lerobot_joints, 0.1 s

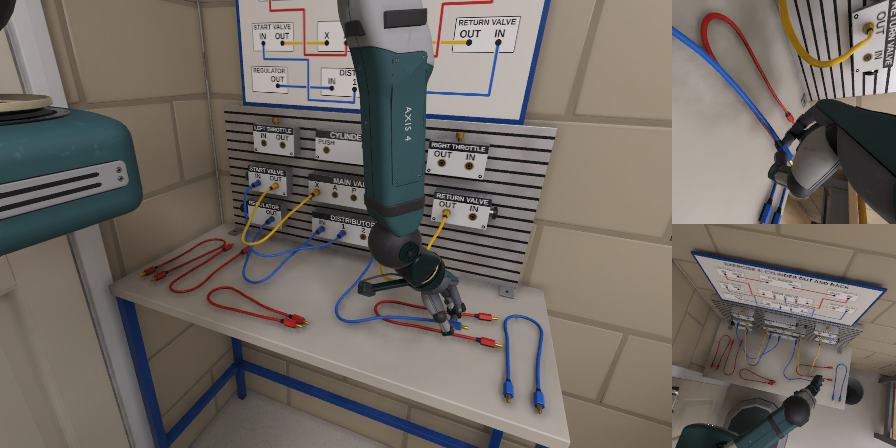R joints 38 74 99 -38 -46, 491 -348 50, -6 -50 -86, 100 -4 -4, 1, tips 18 34 106, 19 57 107, 7 44 63. Torso joints 787. Camera -61 -391 466, 82 42 -39, 47 -88 2
{"j1.pos": 37.5, "j2.pos": 73.7, "j3.pos": 99.5, "j4.pos": -37.5, "j5.pos": -46.2, "grip.pos": 1, "thumb_x.pos": 18.1, "thumb_y.pos": 34.3, "thumb_z.pos": 105.8, "index_x.pos": 18.5, "index_y.pos": 57.1, "index_z.pos": 107.3, "middle_x.pos": 6.6, "middle_y.pos": 44.2, "middle_z.pos": 63.0, "t1.pos": 787.5}

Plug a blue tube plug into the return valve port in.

{"j1.pos": 36.6, "j2.pos": 71.3, "j3.pos": 98.3, "j4.pos": -31.7, "j5.pos": -54.3, "grip.pos": 0, "thumb_x.pos": 18.7, "thumb_y.pos": 43.1, "thumb_z.pos": 101.1, "index_x.pos": 20.5, "index_y.pos": 48.5, "index_z.pos": 102.8, "middle_x.pos": 6.6, "middle_y.pos": 44.6, "middle_z.pos": 62.8, "t1.pos": 787.4}
